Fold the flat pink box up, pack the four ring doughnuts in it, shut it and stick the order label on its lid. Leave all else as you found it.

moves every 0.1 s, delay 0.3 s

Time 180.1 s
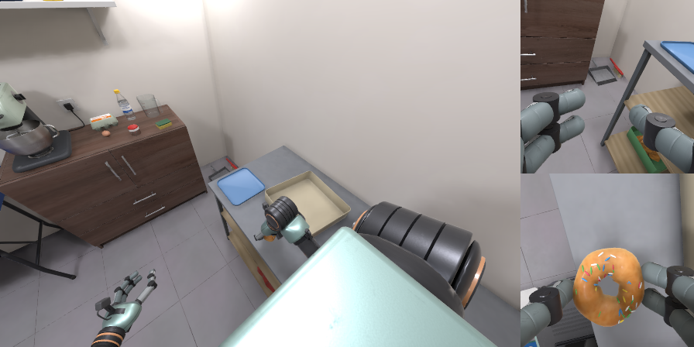C546 R512662324492598520589499545050t500467645i512533646m488534647e574631253 L408662286491536593596478518034t500526646i512475647m488475646e464630163 E462545

B457499499
B467500499
B478500500
B489500500
B496502493
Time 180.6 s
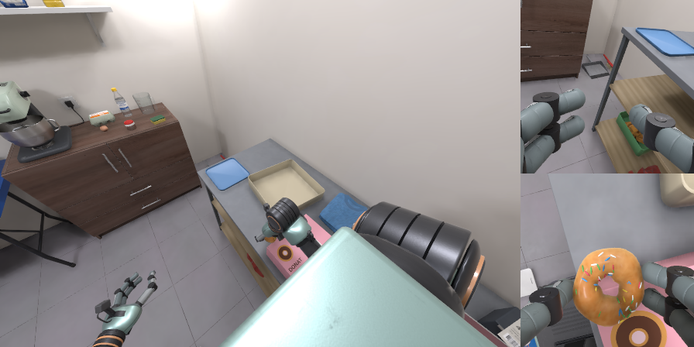C545 R511661325491597521589499545050t500467645i512533646m488534647e571631257 L407661287490535593596479518034t500526646i512475647m488475646e461631167 E462545

B497507480
B494513463
B491519447
B489523436
B487525430
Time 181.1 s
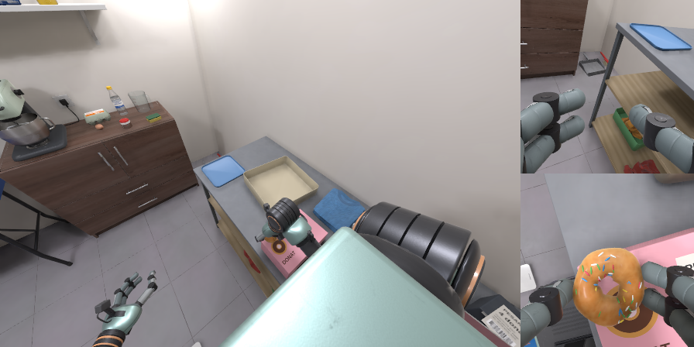C546 R511661324491597521589499545050t500467645i512533646m488534647e572631256 L408661286490535593596479518034t500526646i512475647m488475646e462630165 E462545

B487526428
B488525430
B491522439
B492517451
B495512466
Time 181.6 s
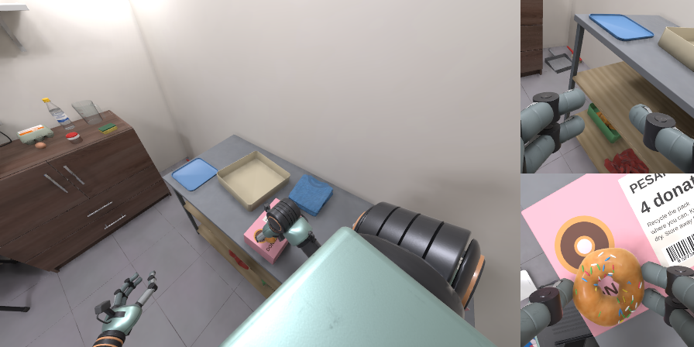C546 R512661324491597521589499545050t500467645i512533646m488534647e573631256 L408661286490535593596479518034t500526646i512475647m488475646e462630165 E462545

B497505484
B499501492
B499499489
B499500477
B498500465
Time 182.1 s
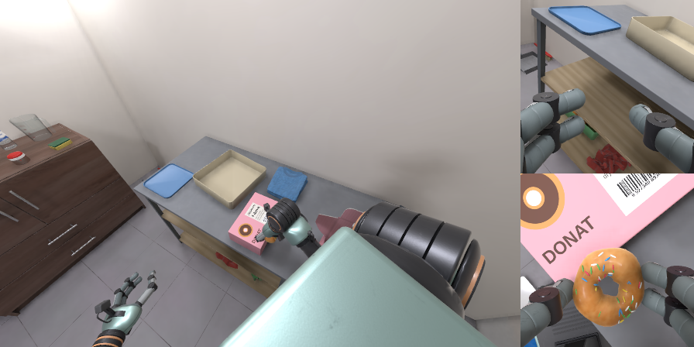C546 R512661324491597521589499545050t500467645i512533646m488534647e573631256 L408661287490535593596479518034t500526646i512475647m488475646e463630166 E462545

B497500453
B495499443
B494499435
B494499428
B496500424
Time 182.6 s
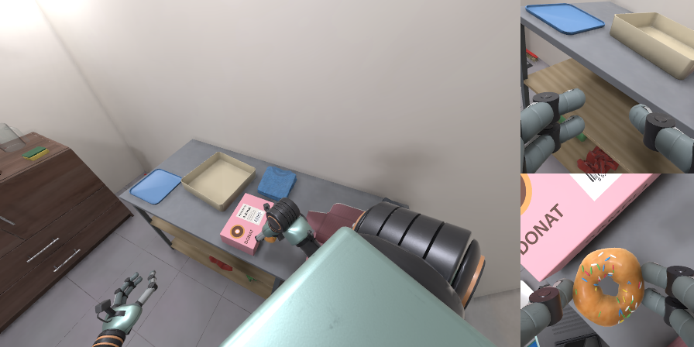C545 R512661326491597521589498545050t500467645i512533646m488534647e574631259 L408661288490535593596479518034t500526646i512475647m488475646e464631169 E462545

B497500422
R502500500 B497501417
R503500500 B497501416
B496501417
B496501419
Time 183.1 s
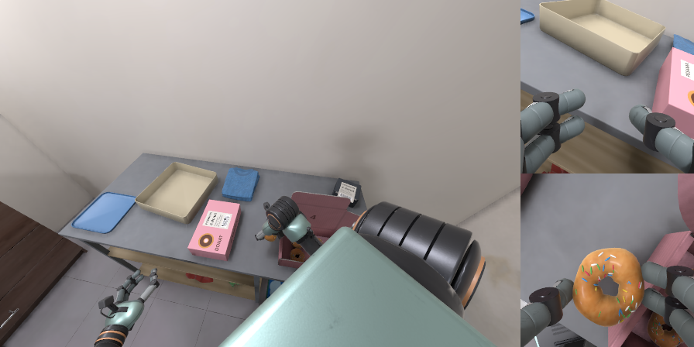C545 R511662328491597521589499545050t500467645i512533646m488534647e574631263 L408662290490535593596479518034t500526646i512475647m488475646e463632172 E462545

B496500424
B497500428
B497500435
B496500443
B496499453
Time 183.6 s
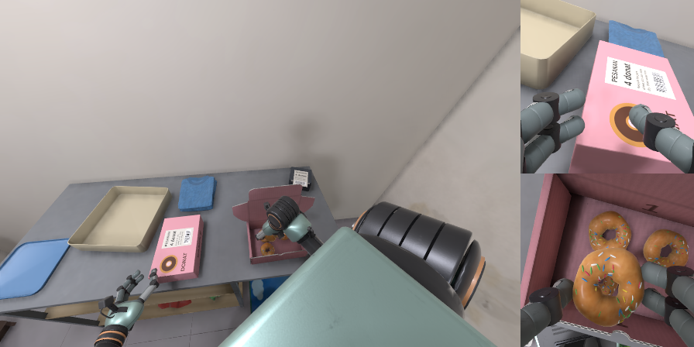C545 R512662328491597521589499545050t500467645i512533646m488534647e575631263 L408662290490535593596479518034t500526646i512475647m488475646e463632172 E462545

R506503509 B497499461
R507504510500500500500 B499500471
R505503507 B500500483
hold
R503500500501499500500
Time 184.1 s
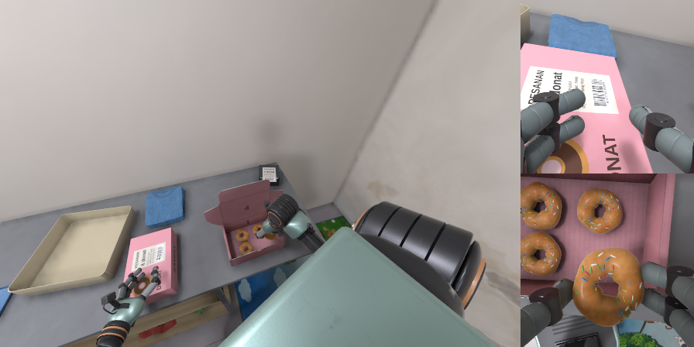C544 R512661332491597521589499545050t500467645i512533646m488534647e577631273 L408662294490535593596479518034t500526646i512475647m488475646e465632180 E462545

hold
hold
hold
hold
hold
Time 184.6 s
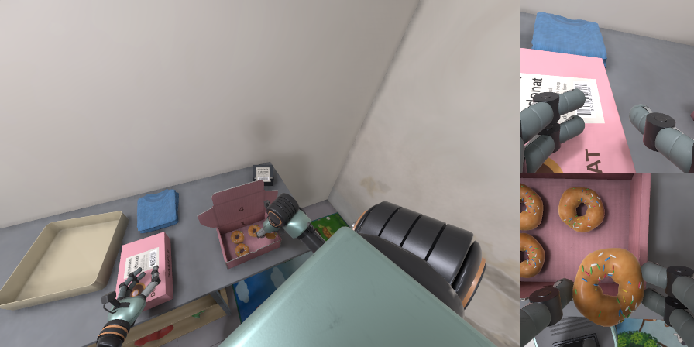C544 R513662332491597521589498545050t500467645i512533646m488534647e578631272 L408662294490535593596479518034t500526646i512475647m488475646e465632179 E462545

hold
R487509501
R470516500500500501500
R468515498 L501500501
R485507499
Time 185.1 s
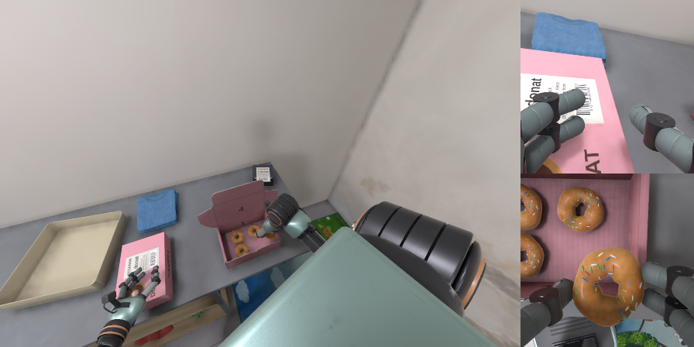C544 R513662332491597521589498545050t500467645i512533646m488534647e577630272 L408662294490535593596479518034t500526646i512475647m488475646e465632179 E462545

R498504501500500500500
hold
hold
R504519503
R503535503
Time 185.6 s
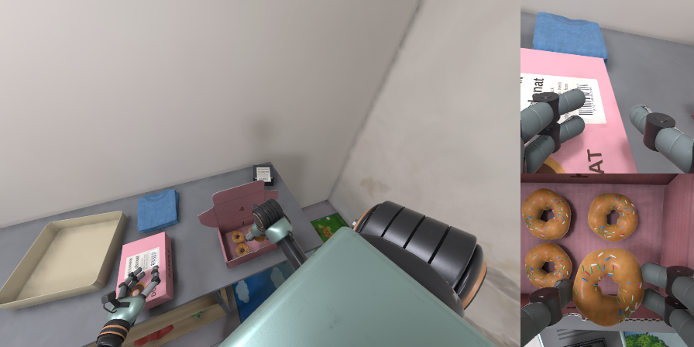C544 R502666331492597521589498545050t500467645i512533646m488534647e558634262 L409662294490535593596479518034t500526646i512475647m488475646e466632179 E462545

R503542502
R503538502500500501500
R503532501
R502524501
R501516500
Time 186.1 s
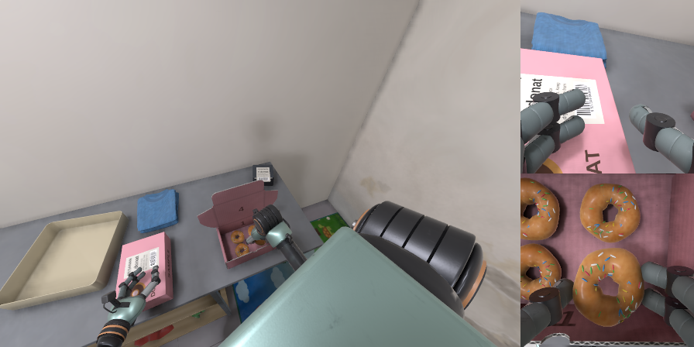C544 R502677332492597521589498545050t500467645i512533646m488534647e559634261 L408662294490535593596479518034t500526646i512475647m488475646e465632179 E462545

R501511500t500503500i500497500m500498499
R502506500t500501500i500499500m500499500
Rt500499500i500501500m500501500
Rt500498500i500502500m500503501
R502502501t500497500i500504500m500504500
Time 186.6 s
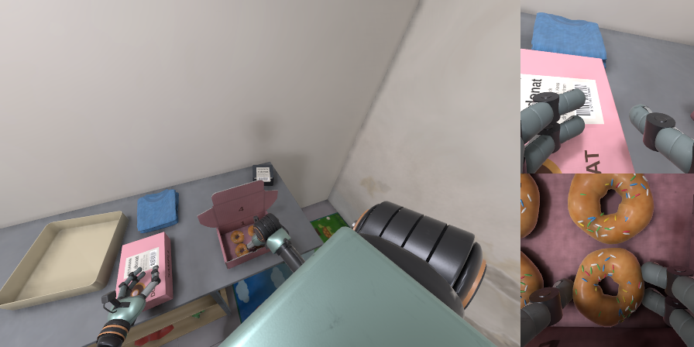C544 R502688332491597521589499545050t500467645i512533646m488534647e560634260 L408662294490535593596479518034t500526646i512475647m488475646e465632179 E462545

Rt500496500i500505500m500506500
Rt500495500i500504500m500506500
Rm500506500
Rt500498500m500505500
hold
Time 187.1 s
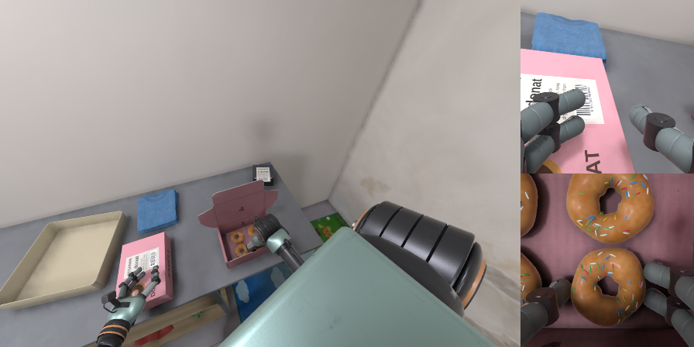C544 R503688332491597521589499545056t500463646i512537647m488536647e560634260 L408662294490535593596479518034t500526646i512475647m488475646e465632179 E462545

Rm500503500
hold
hold
Rm500501500
R502502501
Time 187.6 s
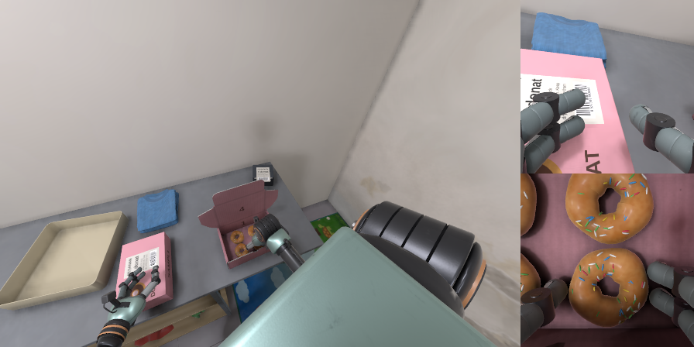C544 R503688332491597521589499545063t500460646i512539647m488541646e560634260 L408662294490535593596479518034t500526646i512475647m488475646e465632179 E462545

R503503501m500499500
R503504502
Rm500499501
Rm500499501
Rm500499501
hold
